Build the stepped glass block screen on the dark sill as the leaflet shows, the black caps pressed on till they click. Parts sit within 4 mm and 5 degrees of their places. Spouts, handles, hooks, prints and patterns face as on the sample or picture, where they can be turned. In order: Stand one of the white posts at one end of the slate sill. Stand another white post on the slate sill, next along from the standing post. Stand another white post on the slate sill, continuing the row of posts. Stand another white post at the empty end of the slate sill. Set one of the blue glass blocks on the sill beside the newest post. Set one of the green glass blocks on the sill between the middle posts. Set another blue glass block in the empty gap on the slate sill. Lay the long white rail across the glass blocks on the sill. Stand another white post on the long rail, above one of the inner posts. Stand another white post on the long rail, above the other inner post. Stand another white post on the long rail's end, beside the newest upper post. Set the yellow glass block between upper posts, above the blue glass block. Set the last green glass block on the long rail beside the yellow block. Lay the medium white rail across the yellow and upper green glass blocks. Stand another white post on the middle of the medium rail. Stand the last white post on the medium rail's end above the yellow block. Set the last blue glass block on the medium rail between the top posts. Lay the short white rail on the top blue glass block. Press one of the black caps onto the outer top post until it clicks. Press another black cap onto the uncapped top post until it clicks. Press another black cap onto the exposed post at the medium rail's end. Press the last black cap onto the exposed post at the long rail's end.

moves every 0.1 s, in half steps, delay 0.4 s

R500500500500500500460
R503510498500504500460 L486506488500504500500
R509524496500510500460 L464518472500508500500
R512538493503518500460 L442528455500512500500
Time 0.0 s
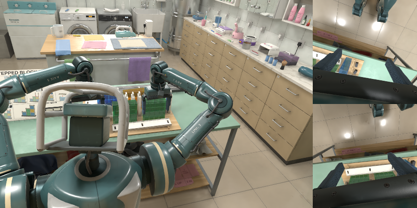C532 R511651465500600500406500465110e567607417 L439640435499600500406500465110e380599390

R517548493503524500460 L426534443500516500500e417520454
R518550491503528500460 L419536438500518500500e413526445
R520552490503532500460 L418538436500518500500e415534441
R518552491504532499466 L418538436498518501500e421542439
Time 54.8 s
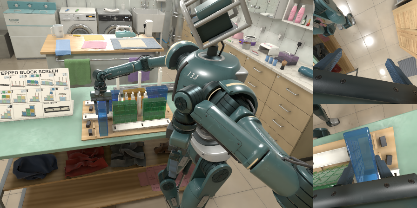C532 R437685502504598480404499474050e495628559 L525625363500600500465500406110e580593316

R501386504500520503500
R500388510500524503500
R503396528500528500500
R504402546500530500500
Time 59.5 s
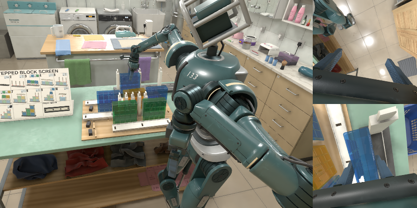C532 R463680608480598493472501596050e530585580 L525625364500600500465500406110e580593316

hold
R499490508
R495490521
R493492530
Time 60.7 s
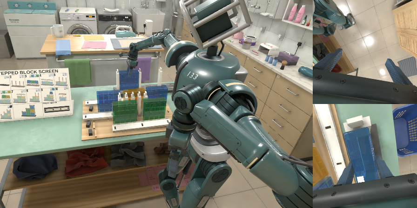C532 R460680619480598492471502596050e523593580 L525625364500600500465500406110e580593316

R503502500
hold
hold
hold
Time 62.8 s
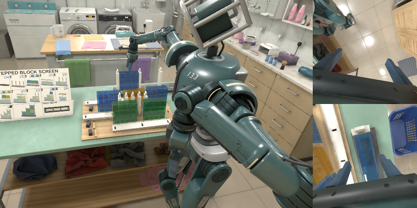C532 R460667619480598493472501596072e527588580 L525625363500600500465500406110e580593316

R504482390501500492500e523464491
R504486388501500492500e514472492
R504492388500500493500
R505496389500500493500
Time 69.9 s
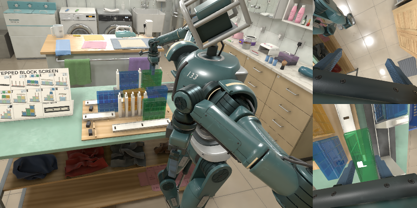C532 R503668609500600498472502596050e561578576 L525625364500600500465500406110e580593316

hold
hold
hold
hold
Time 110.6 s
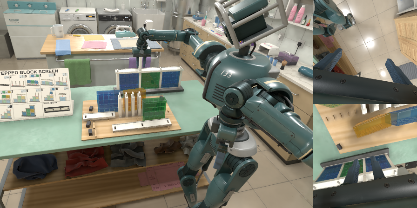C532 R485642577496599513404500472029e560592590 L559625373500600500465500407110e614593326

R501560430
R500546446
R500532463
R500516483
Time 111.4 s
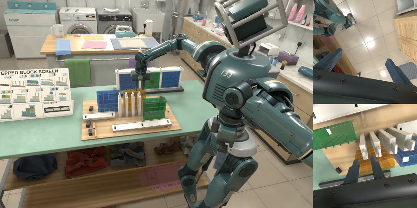C532 R486668546496599513404499472029e546599586 L559625373500600500465500407110e614593326

R500536500
R500552500
R500556500
R500548500
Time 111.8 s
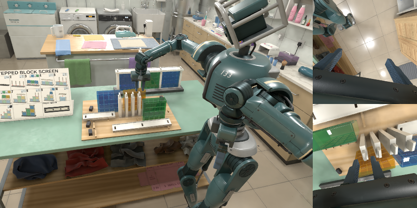C532 R486668546496599513404499473029e546600586 L559625373500600500465500407110e614593326

R500534500500500500471
R500518500
hold
R501502502
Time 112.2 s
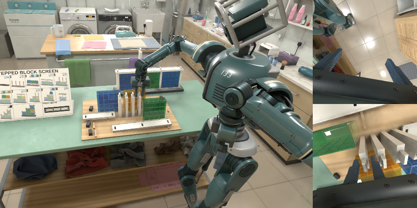C532 R486679546496599513404499473029e544602585 L559625373500600500465500407110e614593326

hold
hold
hold
hold
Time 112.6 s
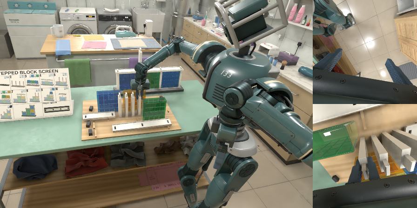C532 R486683546496599513404499473016e543603585 L559625373500600500465500407110e614593326

R500482500
R500458500
R497432500
R500414500
R501398502
R502394503500498500500
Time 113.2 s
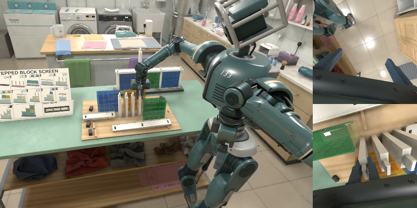C532 R486681546496599513404500473015e544603585 L559625373500600500465500407110e614593326

R507398517
R515402534
R525416554
R534432570e563478515
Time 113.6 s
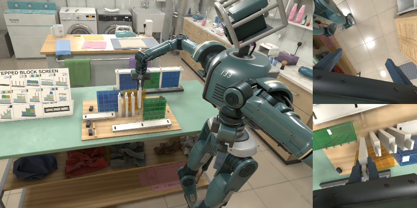C532 R486664546496599513404499473015e547599586 L559625373500600500465500407110e614593326

R540452585e575478512
R542468591e578480508
R545478596500498500500e580482504
R545484596e576482499
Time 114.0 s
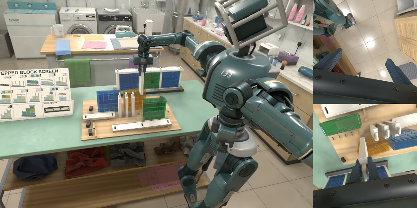C532 R489643553496599513404499472015e554594589 L559625373500600500465500407110e614593326

R544488597e568480495
R543490600e557488493
R542490601
R539492600
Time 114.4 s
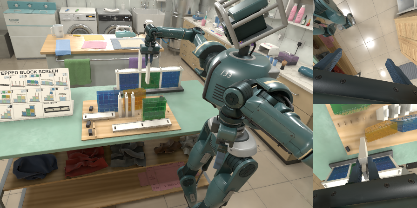C532 R497635570496599513404499472015e571589591 L559625373500600500465500407110e614593326

R537494602
R535496601502498499500
R532496601e503504500
R530498602e492506503
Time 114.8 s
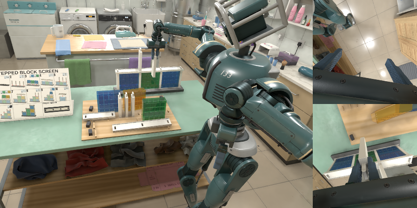C532 R506633592496599512404499472015e584586590 L559625373500600500465500407110e614593326

R528498599e485502503
R526500593e481504504
R517504570
R512508546
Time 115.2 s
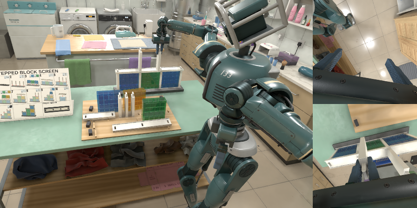C532 R514632617496599512404499471015e588586589 L559625373500600500465500407110e614593326

R505506521
hold
hold
hold
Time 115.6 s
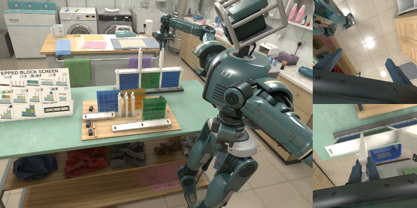C532 R519633636496599512404499471015e584586590 L559625373500600500465500407110e614593326

hold
R500502500
R500506500
R497510500
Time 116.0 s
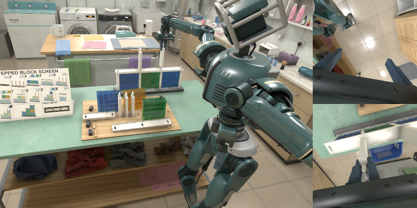C532 R519633639496599513404500471015e583587590 L559625373500600500465500407110e614593326

R499510498
R499510498
R500510500
R499512498
R500512500
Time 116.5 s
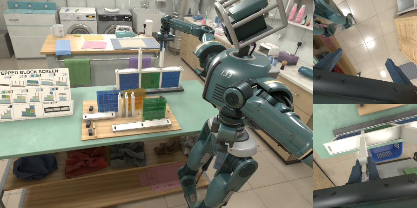C532 R519634639496599513404500471015e583587590 L559625373500600500465500407110e614593326

R500510500
R500510500
R500510500
R500510500
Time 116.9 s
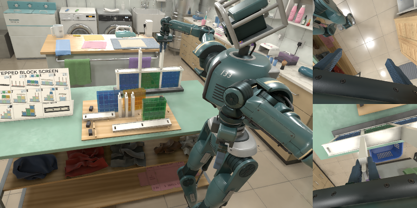C532 R519637639496599512404500471015e584587590 L559625373500600500465500407110e614593326

R500508500
hold
R500502500
hold
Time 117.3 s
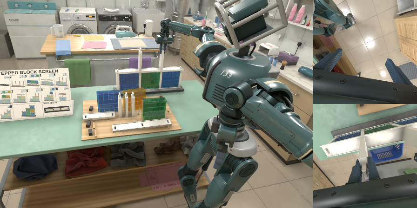C532 R519640639496599512404500471015e584587590 L559625373500600500465500407110e614593326

hold
R500502500500500500514
hold
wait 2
R500490500
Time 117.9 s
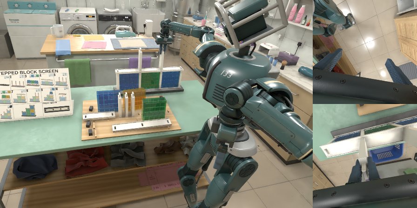C532 R519641639496599512404500471015e584588590 L559625373500600500465500407110e614593326

R500470500
R500452500
R499440498e493496500
R498444494
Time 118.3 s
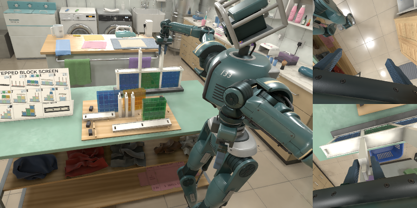C532 R519641639496599512404500471029e584588590 L559625373500600500465500407110e614593326

R493456488
R489472475
R480482460
R473492443
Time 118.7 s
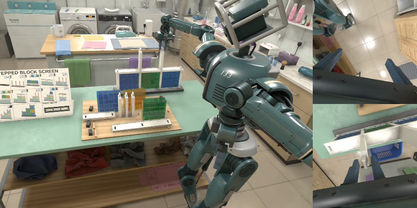C532 R519631639496599513404500471029e583586590 L559625373500600500465500407110e614593326

R466502423
R460512412
R457522405e492510503
R456530406
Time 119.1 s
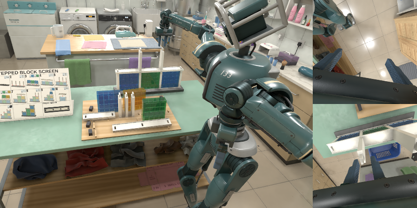C532 R517624634496599513404500471029e583585590 L559625373500600500465500407110e614593326

R458534409498502501500
R459538411
R458542412
R456544413
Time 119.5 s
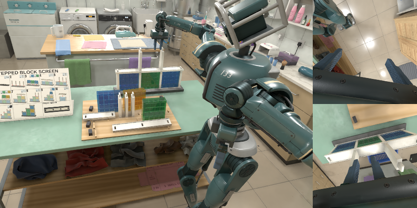C532 R510626618496599513404500471029e583585590 L559625373500600500465500407110e614593326

R456548413
R458550416
R460552418
R461552420500502500500
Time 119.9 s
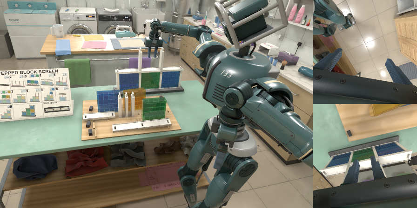C532 R501634595496599513404499472029e578586590 L559625373500600500464500407110e614593326

R460556422
R458558419
R459558421
R462556424
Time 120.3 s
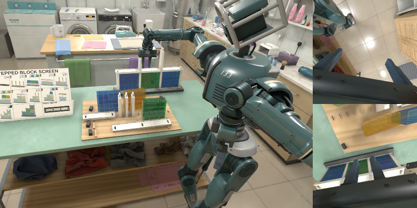C532 R492645576496599513404499472029e567589590 L559625373500600500465500407110e614593326

R464554427
R468546439498500501500
R474536452
R486522471
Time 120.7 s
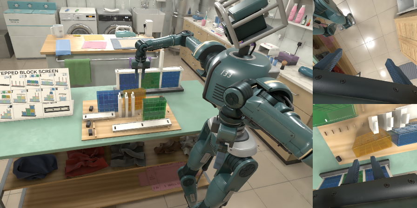C532 R484655561496599513404500473029e551596588 L559625373500600500465500407110e614593326

R493508488
R499500498
hold
hold
